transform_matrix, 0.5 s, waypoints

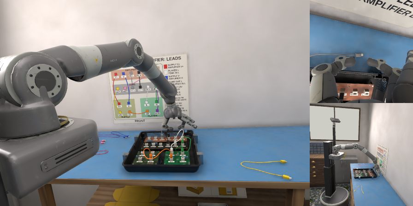R 858 13 38, 28 1 -96, 48 -87 14, 29, tips 0 -27 158, 30 125 157, 0 25 160, -30 125 157. Base. Camera -128 -424 437, 85 50 -19, 49 -87 -8
matrix: 0.829 0.481 0.284 0.858 0.500 -0.866 0.006 0.013 0.249 0.138 -0.959 0.038; gripper: 0.029; thumb: 0.000 -0.027 0.158; index: 0.030 0.125 0.157; middle: 0.000 0.025 0.160; ring: -0.030 0.125 0.157
base: 0.000 0.000 0.000

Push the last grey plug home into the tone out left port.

matrix: 0.804 0.520 0.288 0.863 0.536 -0.844 0.030 0.018 0.259 0.131 -0.957 0.010; thumb: 0.000 -0.028 0.158
